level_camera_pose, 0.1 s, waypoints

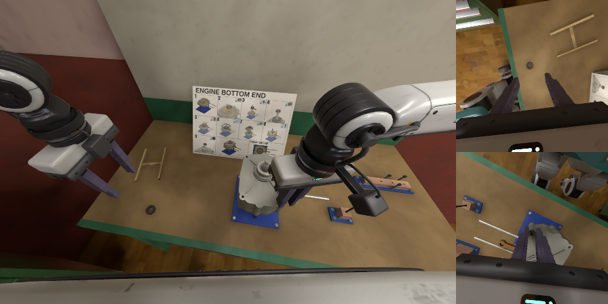R 146 373 147, 1 100 0, -99 0 -13, 16. L -277 354 193, 0 100 0, 15 0 99, 62. Base. Camera 550, 0 77 63, 100 0 0
R536593287501600500401500487016 L431589298500600500515500599062 B500500500

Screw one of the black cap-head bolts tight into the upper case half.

R537593287501600500420500440016
